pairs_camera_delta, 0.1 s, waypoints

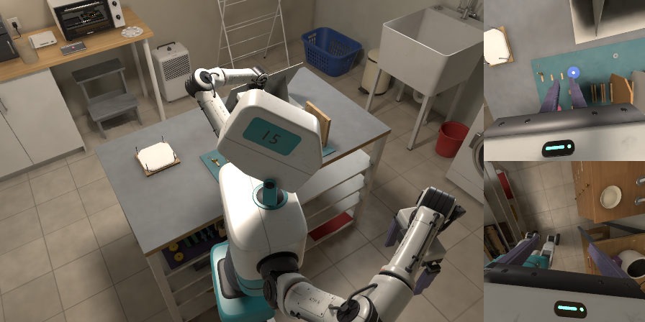R 416 271 962, 4 70 72, 19 70 -69, 128. L 12 -174 1678, -21 66 72, 86 -23 46, 24. Base. Camera 2132, -4 -70 -72

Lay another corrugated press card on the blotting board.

R: position x=+1 y=+0 z=+1 | L: position x=+90 y=-2 z=-17 rotation rx=+2.5 ry=+4.1 rz=-4.1 | base forward=+0 left=+0 turn_left=+0.0
